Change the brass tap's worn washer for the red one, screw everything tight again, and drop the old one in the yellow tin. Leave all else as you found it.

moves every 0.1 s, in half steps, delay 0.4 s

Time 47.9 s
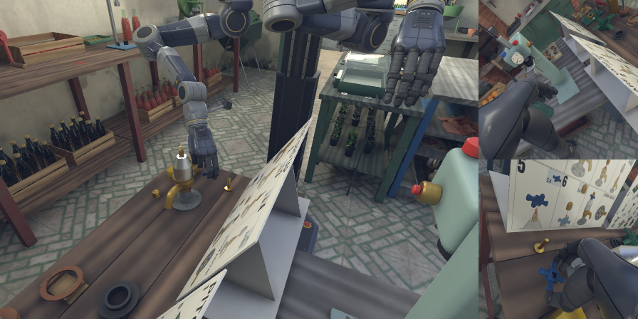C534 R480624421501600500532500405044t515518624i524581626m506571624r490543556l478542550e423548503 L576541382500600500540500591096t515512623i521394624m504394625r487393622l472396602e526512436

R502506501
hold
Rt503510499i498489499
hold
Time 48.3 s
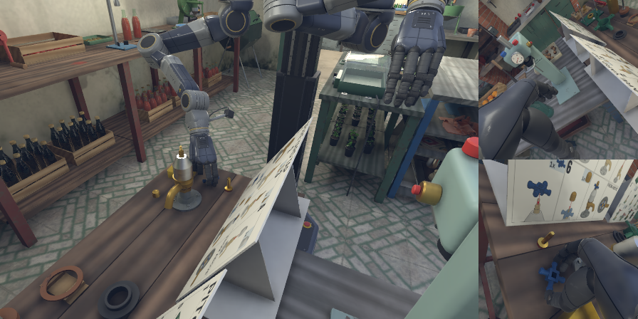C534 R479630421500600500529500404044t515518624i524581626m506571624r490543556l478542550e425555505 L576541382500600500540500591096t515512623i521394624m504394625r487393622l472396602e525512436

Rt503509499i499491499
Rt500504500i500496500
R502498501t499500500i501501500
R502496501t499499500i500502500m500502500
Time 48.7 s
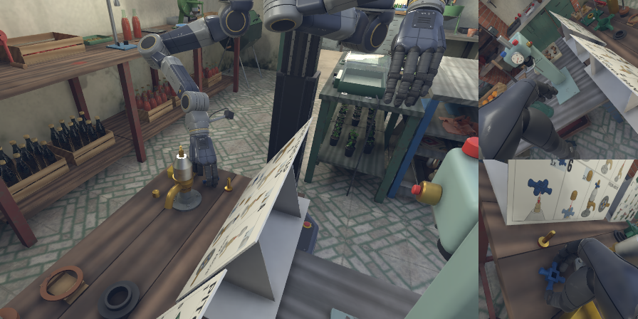C534 R479630421500600500528500404044t516517624i524581626m506571624r490543556l478542550e426556505 L576541382500600500540500591096t515512623i521394624m504394625r487393622l472396602e526512436

R502494501t499498500i500503500m500504500
R502488501t500496500i500504500m500505500
R502478501t500490500i500509500m500513501r500500503l500498503
R502460501500504500500i500505500m500512501r500499504l500499503
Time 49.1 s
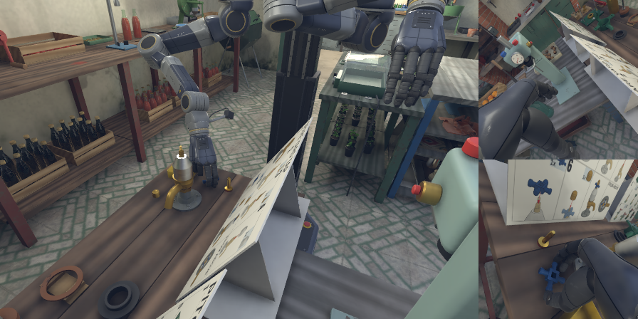C534 R479630421500600500528500404046t515516625i524583626m506571624r490543556l478542550e426556505 L576541382500600500540500591096t515512623i521394624m504394625r487393622l472396602e526512436

R502440501500508500500t500494500i500501500m500510501r500498507l500499504
R499420497500510500500m500504500l501497504
R496404494500512500500r499500504l501498504e487452491
R493398487502512501500r500500502l501499503e487442482
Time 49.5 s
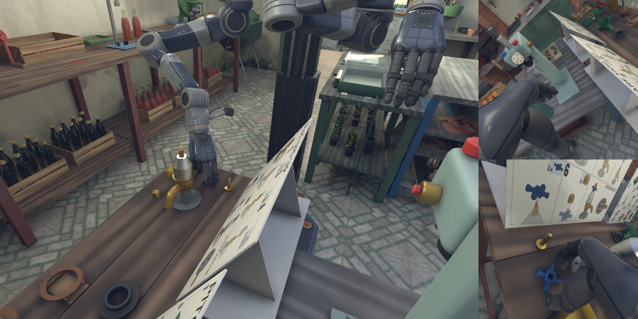C534 R479625420500600500527500404064t515508625i524590626m506583625r490542558l478541553e425553505 L576541382500600500540500591096t515512623i521394624m504394625r487393622l472396602e526512436

R489398481502512501500r500500502l500501503e489440478
R483402471500512500500l500500502e491438478
R477406461500512500500r500499501
R471418452500512500500r500499501
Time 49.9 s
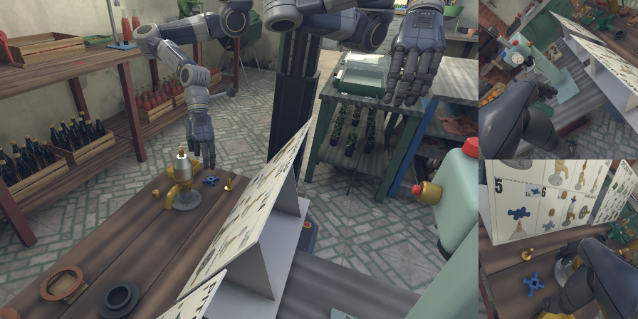C534 R478608419500600500520500402067t515506625i524588626m506587625r490541564l479539557e423547505 L576541382500600500540500591096t515512623i521394624m504394625r487393622l472396602e526512436

R465432444500512500500
R465456444500514500500
R470480449499514502500e506484465
R477502461499512502500
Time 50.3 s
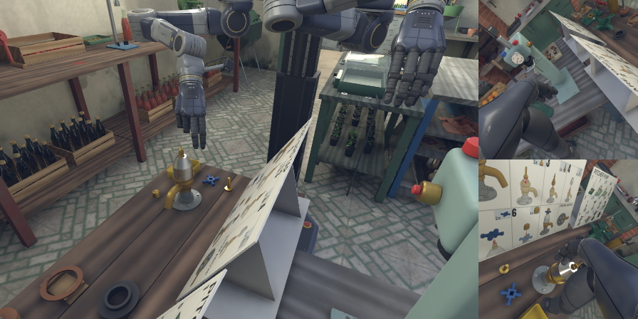C534 R474587412500600500511500401067t515506625i524588626m506587625r490540565l478539559e421534500 L576541382500600500540500591096t515512623i521394624m504394625r487393622l472396602e526512436

R485518477500512500500
R494532490500512500500
R501544498499512502500
R504558502497514501500
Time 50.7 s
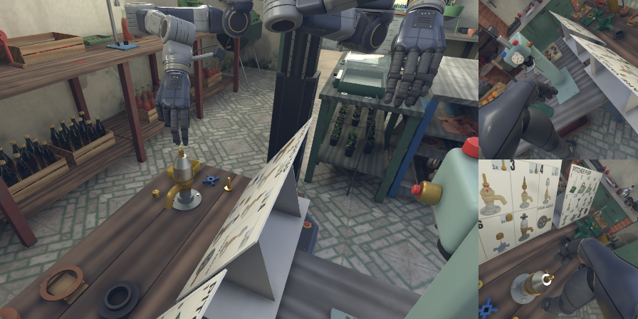C534 R466580399500600500500500400067t515506625i524588626m506587625r490540566l478539559e422528492 L576541382500600500540500591096t515512623i521394624m504394625r487393622l472396602e526512436

R504566502498514499500e505536494
R502560501500512500500e507532490
R501546503499512502500e507526490
R503532504499514502500
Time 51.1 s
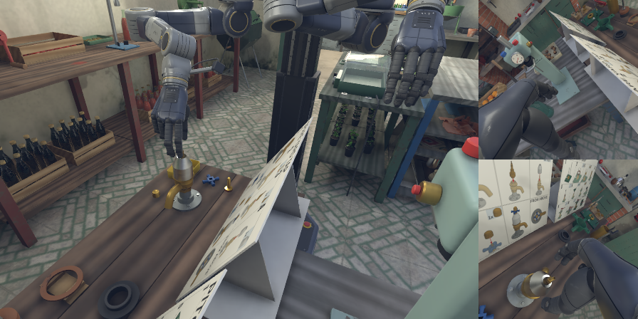C534 R465588398500600500491500400067t515506625i524588626m506587625r490540566l478539559e423532490 L576541382500600500540500591096t515512623i521394624m504394625r487393622l472396602e526512436

R504522502500512500500
R502512501500508500500
hold
hold
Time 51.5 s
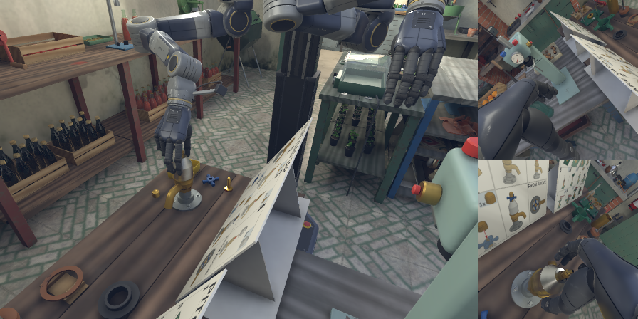C534 R465600398500600500481500402067t515506625i524588626m506587625r490540566l478539559e424539489 L576541382500600500540500591096t515512623i521394624m504394625r487393622l472396602e525512436

Rt500502500i499499500m500498500
Rt500510500i499491500m500489500
Rt500511500i500490500m500488500
Rt500511500i500490500m500488500
Rt500508500m500495500
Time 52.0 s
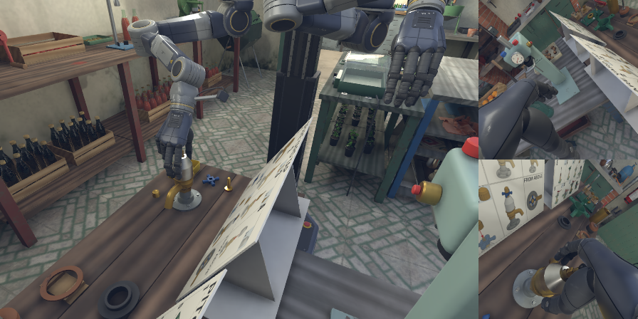C534 R465602398500600500476500403067t515506625i524588626m506587625r490540566l478539559e425541488 L576541382500600500540500591096t515512623i521394624m504394625r487393622l472396602e525511436

Rt500498500i500494500m500501500
Rt500503499i500497499m500497499
Rt500510498i499495499m500493498r500501498l501501498
Rt501518497i499493499m500491498r500500497
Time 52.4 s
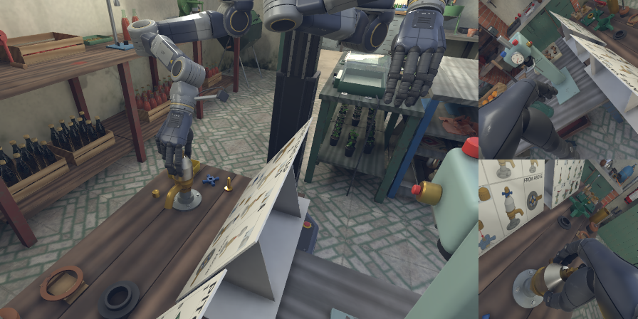C534 R465602398500600500477500403047t515515625i524577626m506577626r490540566l478539559e425541488 L576541382500600500540500591096t515512623i521394624m504394625r487393622l472396602e525511436

R502488501t501518497i499493499l501501497
R502476501t501518497i499491499m500490498r500500497
R502460501t501518497r500500497l500500498
R501444503i499490498r500500497l500500498e497468496
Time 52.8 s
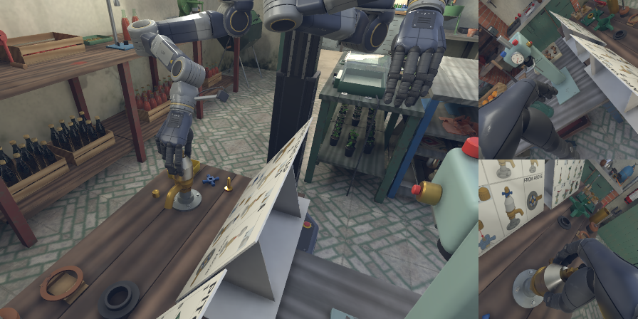C534 R465602398500600500477500403046t515515624i524576625m506576625r490540564l479540558e425541488 L576541382500600500540500591096t515512623i521394624m504394625r487393622l472396602e525511436

R503426504i499491498r500500497l500500498e495452497
R504410502
R504412500r500501497l500501498
R505426498
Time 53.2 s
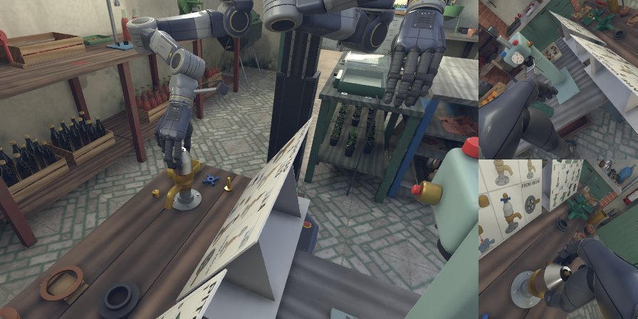C534 R465596397500600500476500403045t515516624i524575626m506576626r490540561l479540555e425539488 L576541382500600500540500591096t515512623i521394624m504394625r487393622l472396602e525511436

R511450492
R519470485r499501499l500501498e512478472
R530492477e515488463
R538512470e519504454
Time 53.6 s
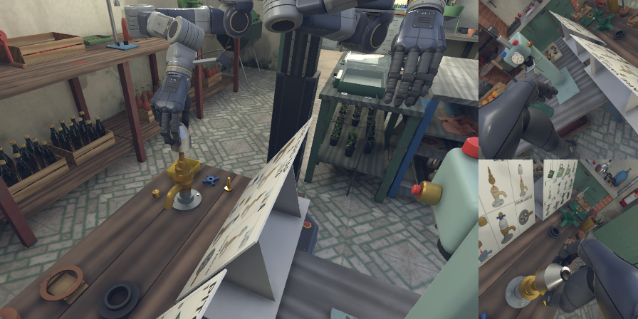C534 R465578398500600499476499403045t515516624i524575625m506575626r490541558l479541553e424529487 L576541382500600500540500591096t515512623i521394624m504394625r487393622l472396602e526512436

R543542464r500501499e523520446
R546568463e527532447
R540582466
R533590474
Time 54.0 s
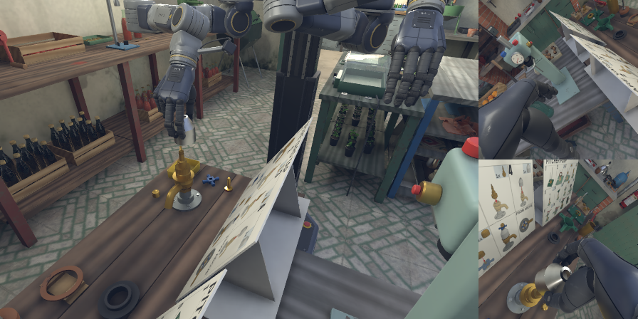C534 R471574392500600500476500403045t515516624i524575625m506575626r490542557l478542551e427525480 L576541382500600500540500591096t515512623i521394624m504394625r487393622l472396602e525511436

R525594481e526554471
R521600486e524552479
R513598491e523554485
R509592496e520554492
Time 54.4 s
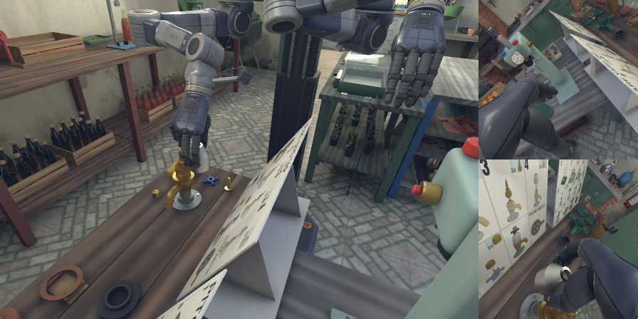C534 R479591385500600500477500403045t515516624i524575625m506575626r490542556l478542551e432534470 L576541382500600500540500591096t515512623i521394624m504394625r487393622l472396602e526512436

R504576500e516542495
R502558501
R500540500
R501528503500500500500
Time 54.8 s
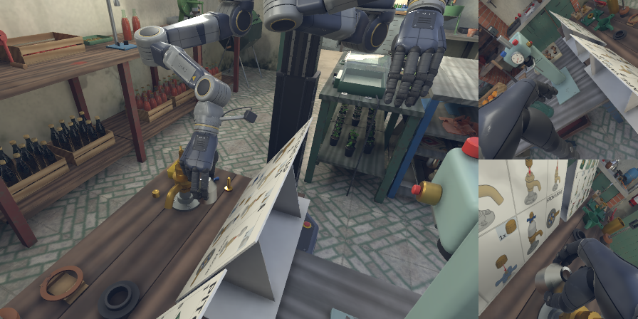C534 R482613382500600500477500403045t515516624i524575625m506575626r490542556l478542551e437546466 L576541382500600500540500591096t515512623i521394624m504394625r487393622l472396602e525512436

R503518504
R502512501
R502506501
hold
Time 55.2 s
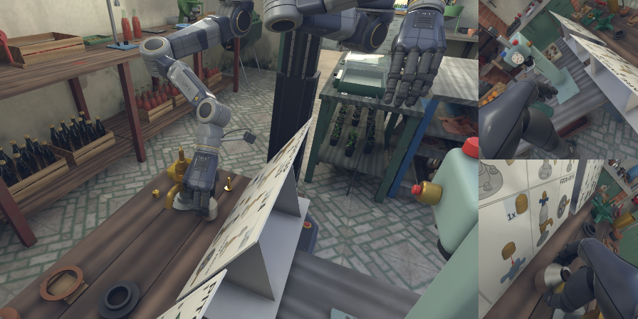C534 R482623382500600500477500403045t515516624i524575625m506575626r490542556l478542551e439551466 L576541382500600500540500591096t515512623i521394624m504394625r487393622l472396602e526512436

R501500503
hold
Rt501515498i499493499m500491498r500501500
Rt500506499i500497499m500496499
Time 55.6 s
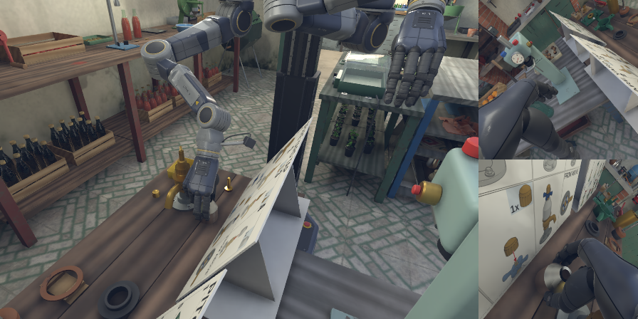C534 R483625382500600500477500403045t515516624i524575625m506575625r490542556l478542551e440553466 L576541382500600500540500591096t515512623i521394624m504394625r487393622l472396602e526512436

R501498503t500499500i500501500m500501500r500499500
R501496503t500498500i500502500m500502500r500499500
R502494501t500497500i500503500m500503500
R502488501t500497500i500504500m500504500
R502478501t500493500i500508500m500508500r500500503l500499503
R499462502500512500500t500496500r500499504e500482491
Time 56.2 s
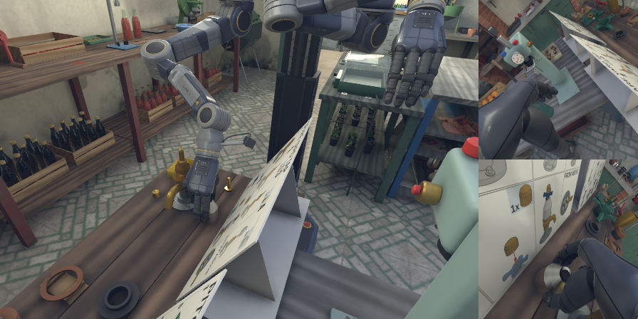C534 R483625382500600500477500403047t515514624i524576625m506576625r490543556l478542551e440553467 L576541382500600500540500591096t515512623i521394624m504394625r487393622l472396602e526512436

R501446503500524500500r500497505l501498506e504476484
R500428504500534500500r500499506l500499503e506470479
R495412506500544500500l500500503e507464477
R486404515502548501500r500501503l500500502e505462480
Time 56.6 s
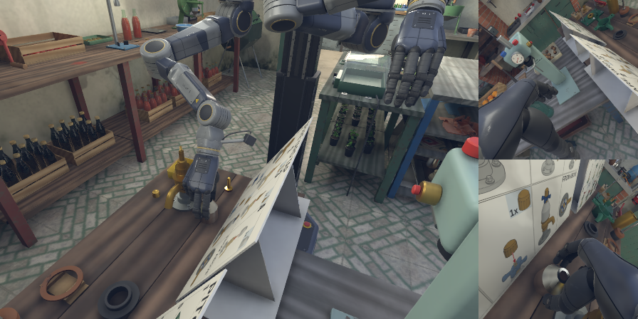C534 R482622382500600500475500403059t515509624i524583625m506583626r490542558l478541552e439550466 L576541382500600500540500591096t515512623i521394624m504394625r487393622l472396602e526512436

R476406526502548501500r500500502e503462486
R465412534502550501500e496464496
R457418541502550501500r500500501l500500501e494464499
R456432543502548501500
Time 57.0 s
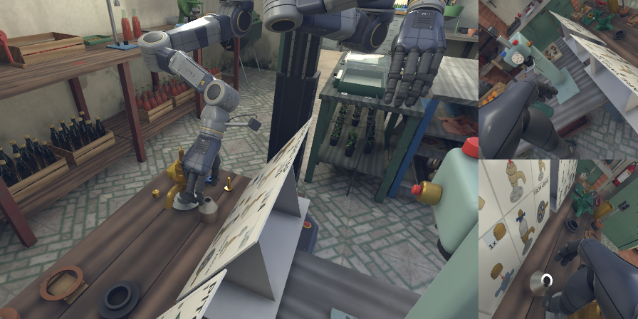C534 R481605383501600499449500414063t515508624i524585625m506585625r490540564l478540557e440543462 L576541382500600500540500591096t515512623i521394624m504394625r487393622l472396602e525511436

R457448541502548501500
R464466536502550501500e498484499
R472482528502550501500l501499501e505470491
R482502518502548501500e514462480
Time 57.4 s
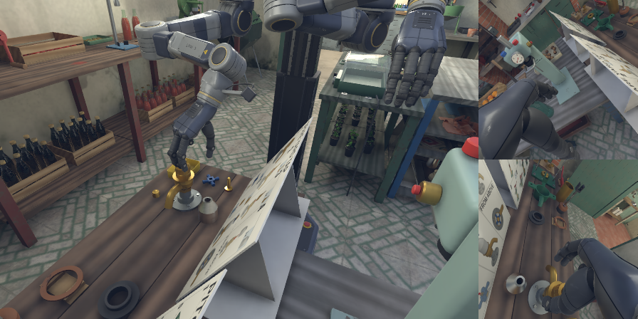C534 R473586390500600499421500439063t515508624i524585625m506585625r490540566l478540558e438536463 L576541382500600500540500591096t515512623i521394624m504394625r487393622l472396602e526512436

R490520511502548501500e523470473
R497538505500548500500e527484469
R501550503500548500500e532492467
R501558503502550501500e536498464
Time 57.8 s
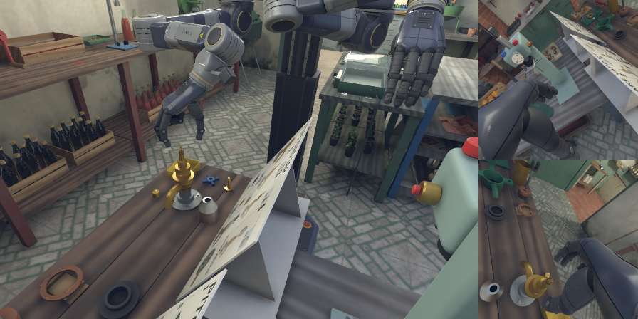C534 R466580397500600500404500472063t515508624i524585625m506585625r490540566l479539559e439530461 L576541382500600500540500591096t515512623i521394624m504394625r487393622l472396602e526512436

R501562503500550500500e537512467
R502554501500548500500e534528472
R500540500500546500500
R501528503500548500500
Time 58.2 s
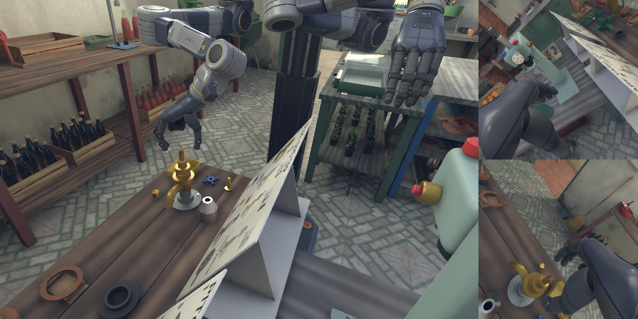C534 R465588398500600500400500504063t515508624i524585625m506585625r490540566l479539560e443527456 L576541382500600500540500591096t515512623i521394624m504394625r487393622l472396602e525511436

R501522503500546500500
R501512503500530500500
R501502503500512500500
hold
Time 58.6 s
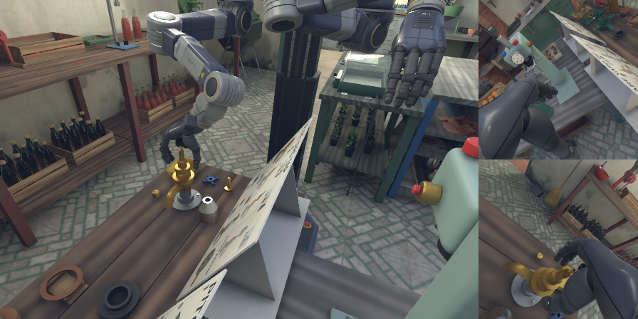C534 R465601397500600500410500544063t515508624i524585625m506585625r490540566l479539560e452534450 L576541382500600500540500591096t515512623i521394624m504394625r487393622l472396602e526512436

hold
Rt500503500i500497500m500497500
Rt500512500i500489500m500489500
Rt500513500i500488500m500488500
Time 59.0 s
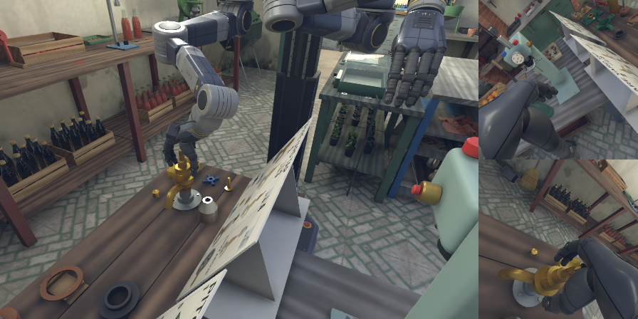C534 R465603398500600500420500561063t515508624i524585625m506585625r490540566l479539560e454537448 L576541382500600500540500591096t515512623i521394624m504394625r487393622l472396602e526512436

Rt500512500i500488500m500488500
Rt500510500i500488500m500488500
Rt500509500i500495500m500494500
Rt500502500i499499500m500498499
Rt502518495i498492498m500492496r500500498l500500498
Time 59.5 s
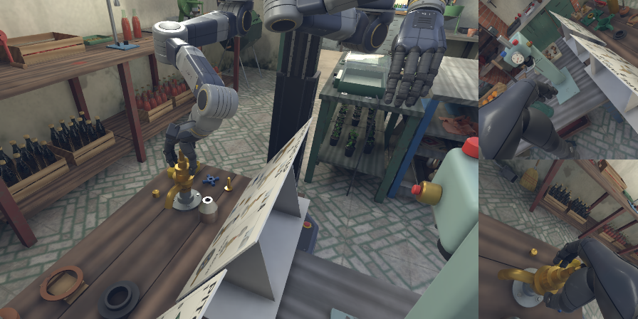C534 R465603398500600500420500560041t515518624i524575625m506575626r490540566l479539560e454536448 L576541382500600500540500591096t515512623i521394624m504394625r487393622l472396602e526512436

Rt503532488i498484495m500484493r500500497
Rt504538484i498480493m499481491l501500497
R501498503499498502500m499481492r500500497
R501498503499464502500t504538484i497478493m499478491r500500497l501501497e487488507
